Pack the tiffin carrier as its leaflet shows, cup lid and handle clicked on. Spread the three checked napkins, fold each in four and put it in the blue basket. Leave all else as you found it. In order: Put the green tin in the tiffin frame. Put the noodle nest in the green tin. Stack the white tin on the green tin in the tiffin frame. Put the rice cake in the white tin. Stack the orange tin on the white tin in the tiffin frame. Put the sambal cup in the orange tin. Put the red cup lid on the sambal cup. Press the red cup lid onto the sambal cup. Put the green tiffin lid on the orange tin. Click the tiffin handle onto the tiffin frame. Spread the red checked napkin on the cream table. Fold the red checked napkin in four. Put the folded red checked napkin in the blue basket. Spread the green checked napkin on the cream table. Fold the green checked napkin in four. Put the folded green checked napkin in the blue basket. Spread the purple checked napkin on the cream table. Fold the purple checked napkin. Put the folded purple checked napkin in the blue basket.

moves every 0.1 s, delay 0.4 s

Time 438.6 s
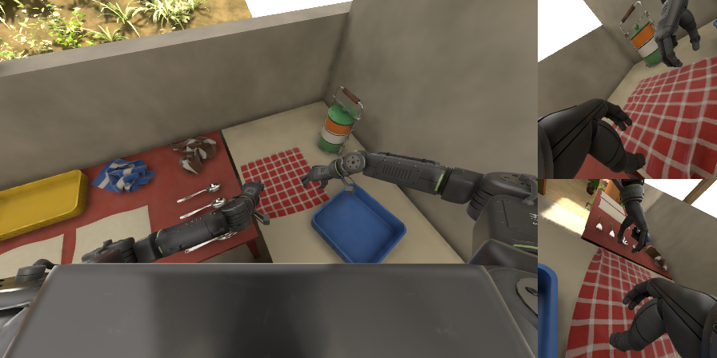C560 R538656335500600500404500527044t513511605i520568605m505568606r492534555l482533550e604577283 L485655323507598520480521404044t513489604i520433605m505432605r491466556l482467550e407615261 E500560

R502505519501520500500e493502507 L496506509495490500500
R502504519501520500500 L495506509495490500500
R502504520501520500500 L495506509496490500500
R502504520500520500500 L495506508496490501500
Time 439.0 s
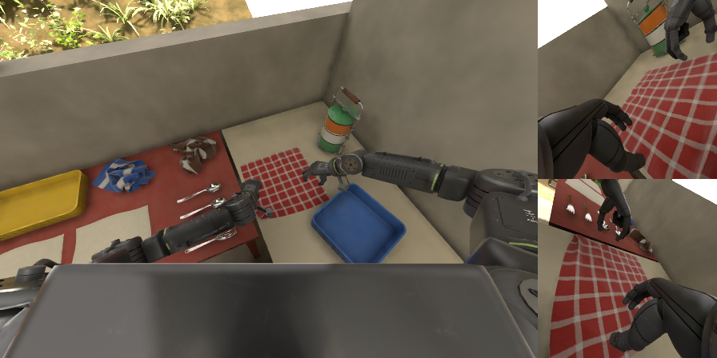C560 R539658342499600500412500548044t513511605i520568605m505568606r492534555l482533550e603576285 L483657326504599516492516402044t513489604i520433605m505432605r491466556l482467550e411616263 E500560

R502505519500520500500 L495506508496490501500
R502505519501520500500 L495506509496490501500
R502505519501520500500 L494506509496490501500
R502505519501520500500 L495506509496490500500
